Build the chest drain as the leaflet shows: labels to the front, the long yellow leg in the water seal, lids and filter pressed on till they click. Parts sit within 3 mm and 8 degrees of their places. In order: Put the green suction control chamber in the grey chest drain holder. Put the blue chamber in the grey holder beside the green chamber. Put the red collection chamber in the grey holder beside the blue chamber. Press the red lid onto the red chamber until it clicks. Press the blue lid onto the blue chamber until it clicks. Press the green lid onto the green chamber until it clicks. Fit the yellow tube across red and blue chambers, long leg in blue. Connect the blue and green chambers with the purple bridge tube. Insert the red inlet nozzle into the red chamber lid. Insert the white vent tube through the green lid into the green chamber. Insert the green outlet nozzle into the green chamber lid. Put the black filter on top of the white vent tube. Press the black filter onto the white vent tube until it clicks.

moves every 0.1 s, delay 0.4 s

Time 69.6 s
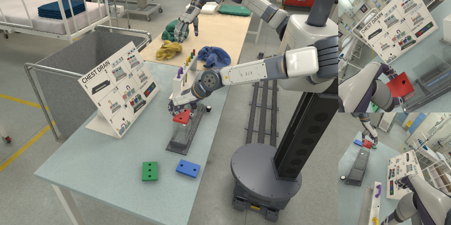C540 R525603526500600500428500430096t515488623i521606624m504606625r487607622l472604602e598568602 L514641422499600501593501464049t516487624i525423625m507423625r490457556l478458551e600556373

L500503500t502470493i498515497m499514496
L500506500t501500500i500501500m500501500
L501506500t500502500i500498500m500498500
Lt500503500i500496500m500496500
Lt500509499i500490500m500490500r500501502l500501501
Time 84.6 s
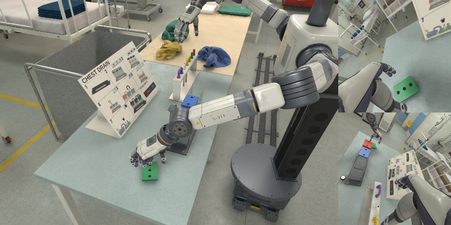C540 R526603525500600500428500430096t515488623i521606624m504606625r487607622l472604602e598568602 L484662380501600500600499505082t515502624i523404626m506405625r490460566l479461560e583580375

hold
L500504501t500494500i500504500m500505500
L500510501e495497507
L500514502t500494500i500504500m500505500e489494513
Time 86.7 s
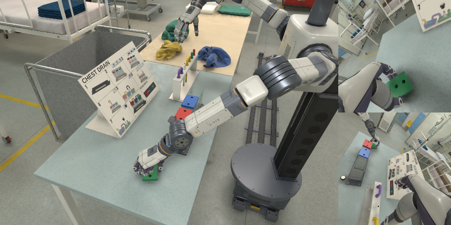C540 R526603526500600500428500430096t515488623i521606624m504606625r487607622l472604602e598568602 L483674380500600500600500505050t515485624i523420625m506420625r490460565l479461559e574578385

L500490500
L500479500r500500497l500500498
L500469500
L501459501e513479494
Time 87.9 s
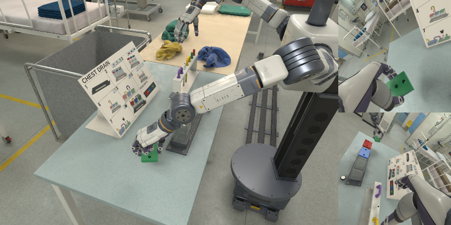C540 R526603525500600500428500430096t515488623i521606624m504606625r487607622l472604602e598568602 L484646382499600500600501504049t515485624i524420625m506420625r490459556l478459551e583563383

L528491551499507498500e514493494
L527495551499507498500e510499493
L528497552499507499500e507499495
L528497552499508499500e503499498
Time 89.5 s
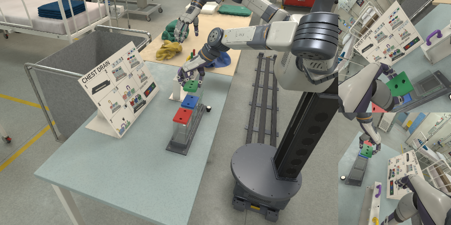C540 R526603526500600500428500430096t515488623i521606624m504606625r487607622l472604602e598568602 L526627457505600491595493469049t515485624i524420625m506420625r490457556l478458550e589550387

hold
hold
hold
L500503499500499500500
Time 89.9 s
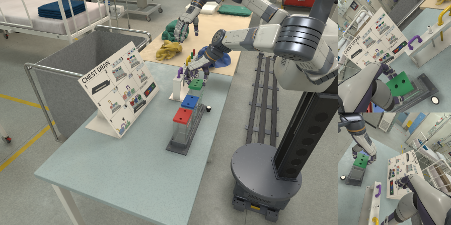C540 R526603526500600500428500430096t515488623i521606624m504606625r487607622l472604602e598568602 L533634469505599491593492464049t515485624i524420625m506420625r490457556l478458550e582554391

L499506498500498500500
L499508498
L499506499
L499504503
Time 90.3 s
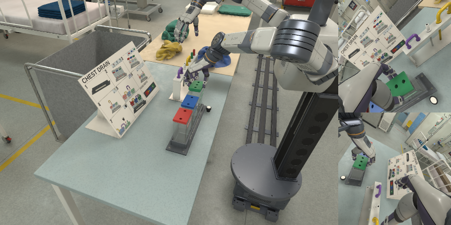C540 R526603526500600500428500430096t515488623i521606624m504606625r487607622l472604602e598568602 L533636469506599490593491463049t515485624i524420625m506420625r490457556l478458550e581555391

L498502505
L499502503503500502500
L500503500506500504500
L502505496507500504500
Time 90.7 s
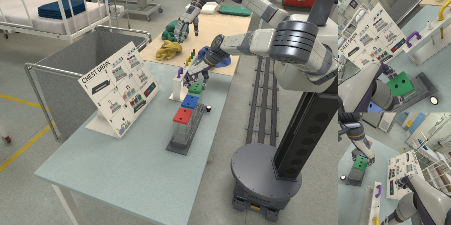C540 R526603526500600500428500430096t515488623i521606624m504606625r487607622l472604602e598568602 L532639468506599491593491465049t515485624i524420625m506420625r490457556l478458550e580556392

L502505496506500504500
L502503497504500503500
L501501500
hold
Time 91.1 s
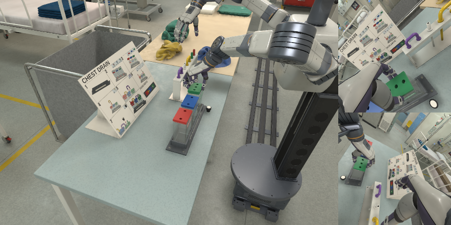C540 R526603526500600500428500430096t515488623i521606624m504606625r487607622l472604602e598568602 L532640469503600494593495465049t515485624i524421625m506420625r490457556l478458550e580557391

hold
hold
L500505499
L500508499
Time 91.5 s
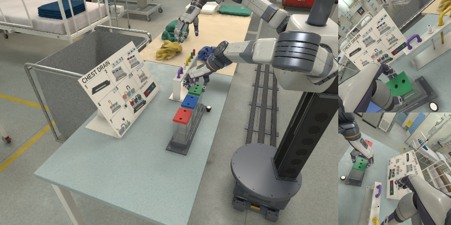C540 R526603526500600500428500430096t515488623i521606624m504606625r487607622l472604602e598568602 L532641469499600500593501464049t515485624i524421625m506420625r490457556l478458550e581560387

L500511499
L500514499
L500517498
L501519498
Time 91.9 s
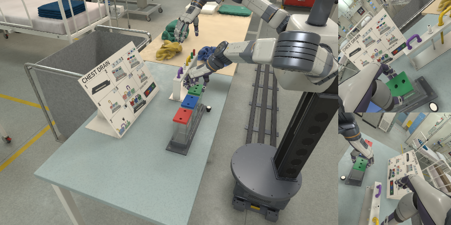C540 R526603526500600500428500430096t515488623i521606624m504606625r487607622l472604602e598568602 L532641469499600500593501464049t515484624i524421625m506420625r490457556l478458550e581560387

L501519498
hold
hold
L501517498
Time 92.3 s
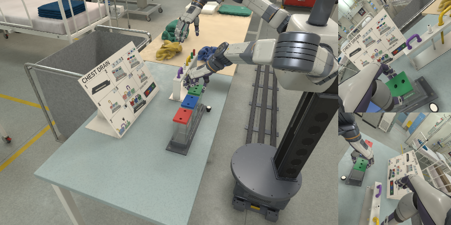C540 R526603526500600500428500430096t515488623i521606624m504606625r487607622l472604602e598568602 L532642469498600501593502464049t514485624i524421625m506421625r490457556l478458550e581561387

L501514498
L501510498
L501505498
L501500498
L501496498
L501493499
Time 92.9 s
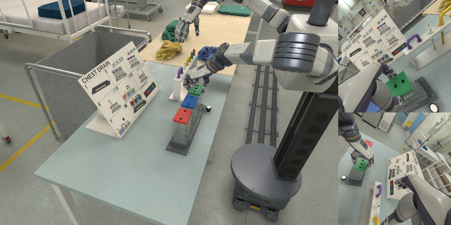C540 R526603526500600500428500430096t515488623i521606624m504606625r487607622l472604602e598568602 L532642469498600501593503465049t514485624i524421625m506421625r490457556l478458550e581561387

L500493500
hold
hold
hold
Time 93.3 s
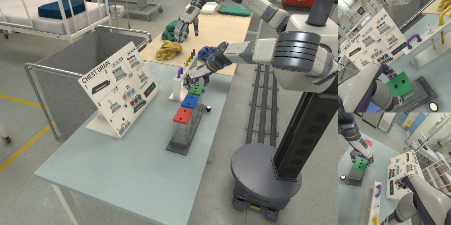C540 R526603526500600500428500430096t515488623i521606624m504606625r487607622l472604602e598568602 L532641468499600500594501465049t515485624i524421625m506421625r490457556l478458550e582560387

hold
Rr500499500
Ri501500500m501500500r500480501l501492504 L501499500
Ri502500500m502500500r501448487l503463506
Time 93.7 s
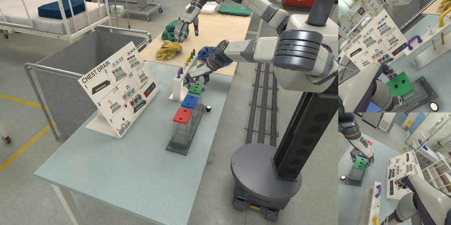C540 R526603526500600500428500430096t515488623i521606624m504606625r487607622l472604602e598568602 L532640468499600500593501465049t515485624i524421625m506421625r490457556l478458550e582559387

Ri502500500r502438457l507439486
Rr502459447l506447460
Rr502486461l505474456
Rr501498487l501496474
Rr500500498l500500492
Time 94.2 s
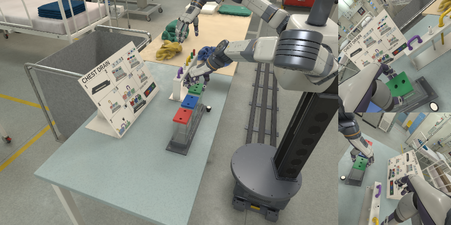C540 R526603526500600500428500430096t515488623i522605624m505606625r488567616l474579609e598568602 L532639468499600500593501465049t515485624i524421625m506421625r490457556l478458550e582559387

Rr500500498l500500498 L500501500t504458487i498521496m500521494
Rr500501497l500500498 L500504500t501485498i499507499m500508499
Rr500500498 L500506500t500501500i500499500m500499500
Rr500500499l500500498 L501505500t500503500i500497500m500497500
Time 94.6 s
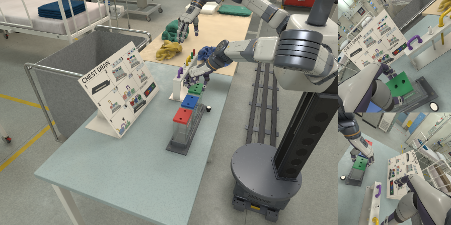C540 R526603526500600500428500430096t515488623i523606624m506606625r490539569l479539564e598568602 L532639468499600500593501465049t515485624i524421625m506421625r490457556l478458550e582559387

Rl500500498 Lt500504499i500495500m500495500
Lt500517499i500483500m500483500r500500503l500501504
Lt500515499i500483500m500483500r500501503l500501503
Lt500509500i500492500m500492500r500502507l501502506
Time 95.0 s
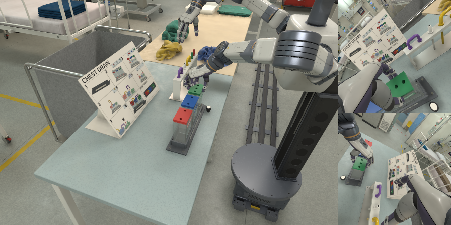C540 R526603526500600500428500430096t515488623i523606624m506606625r490540567l479539562e598568602 L532641468499600500594501465053t515488625i524420625m506419625r490457556l478458550e582560387

Lt501500500i500502500m500502500r500501504l500501502
Ll501502503
L500499500r500500502l501501503
L500493500
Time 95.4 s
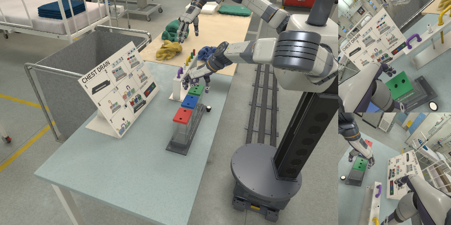C540 R526603526500600500428500430096t515488623i523606624m506606625r490540567l478539560e598568602 L533641468499600500593501465084t515502624i524403625m506403625r490458559l478459553e581560387

L500488500t500499501r500500502
L500487500r500500502l500500501
L500490500
hold
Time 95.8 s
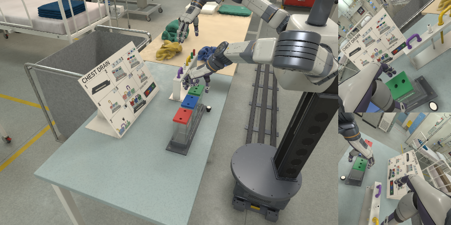C540 R526603526500600500428500430096t515488623i523606624m506606625r490540567l478539560e598568602 L533641468499600500593501464079t515501624i524406625m506407625r490459563l479461558e581560387

Lr500501501
hold
hold
R500499500 L500499500
